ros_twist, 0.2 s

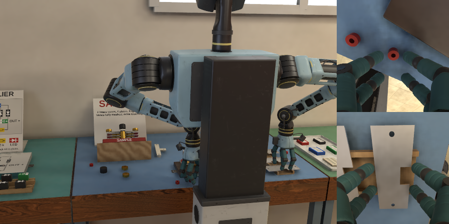R 268 -376 33, 0 0 -100, -100 0 0, 50, tips 19 -33 131, 19 33 131, -19 33 131, -19 -33 131. L 213 26 21, -8 -4 -100, 50 -87 0, 25, tips 18 21 131, 19 -20 131, -19 -20 131, -19 20 131. Base. Camera -1119 403 666, 95 -19 -26, -19 -98 2

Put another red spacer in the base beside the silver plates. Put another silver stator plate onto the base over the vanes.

right_twist: {linear: {x: -0.002, y: 0.001, z: -0.009}, angular: {x: 0.00, y: 0.00, z: 0.00}}
right_gripper: {position: 0.050}
right_thumb: {thumb_x: 0.000, thumb_y: 0.000, thumb_z: 0.000}
right_index: {index_x: 0.000, index_y: 0.000, index_z: 0.000}
right_middle: {middle_x: 0.000, middle_y: 0.000, middle_z: 0.000}
right_ring: {ring_x: 0.000, ring_y: 0.000, ring_z: 0.000}
left_twist: {linear: {x: 0.001, y: 0.001, z: -0.009}, angular: {x: 0.01, y: -0.03, z: 0.00}}
left_gripper: {position: 0.025}
left_thumb: {thumb_x: 0.000, thumb_y: 0.000, thumb_z: 0.000}
left_index: {index_x: 0.000, index_y: 0.000, index_z: 0.000}
left_middle: {middle_x: 0.000, middle_y: 0.000, middle_z: 0.000}
left_ring: {ring_x: 0.000, ring_y: 0.000, ring_z: 0.000}
cmd_vel: {linear: {x: 0.000, y: 0.000}, angular: {z: 0.00}}
